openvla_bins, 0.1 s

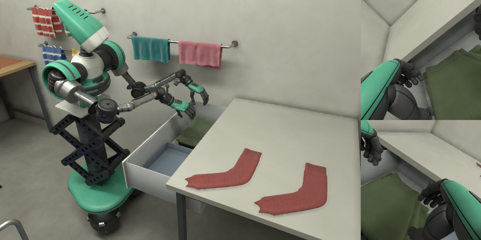R 39 -27 1604, 28 71 65, 95 -9 -31, 54, tips 15 12 124, 21 82 125, 4 82 125, -13 83 122, -28 85 109. L 121 -106 1733, 18 89 42, -86 -6 50, 55, tips 15 -12 124, 21 -82 125, 4 -82 125, -12 -83 122, -27 -84 110. Base. Camera 976, -4 -87 -50

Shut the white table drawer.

127 128 126 126 129 128 139 128 130 128 128 126 128 128 126 128 128 126 128 128 125 128 128 128 127 128 128 128 147 128 128 128 128 128 128 128 128 128 128 128 128 128 128 128 128 128 128
